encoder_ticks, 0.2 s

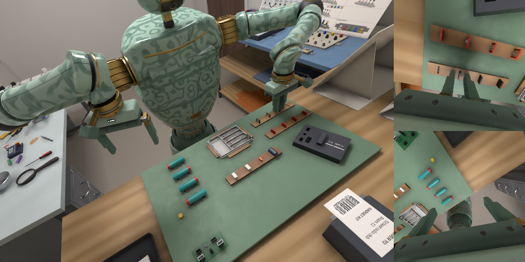R joints 132 65 -94 123 -113 127 -143, 411 -284 199, -1 0 -100, -38 -93 0, 110. L joints 111 60 -102 129 119 -100 99, 419 242 40, 0 0 -100, -1 -100 0, 21. Torso joints 210. Base. Camera 822 -239 533, -69 23 -68, 48 86 -20
3554,2789,977,3448,766,3494,420,110,3313,2733,887,3518,3407,912,3174,21,210,0,0,2048

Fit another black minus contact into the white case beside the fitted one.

3554,2789,977,3448,765,3494,420,110,3311,2733,888,3519,3403,913,3175,0,210,0,0,2048
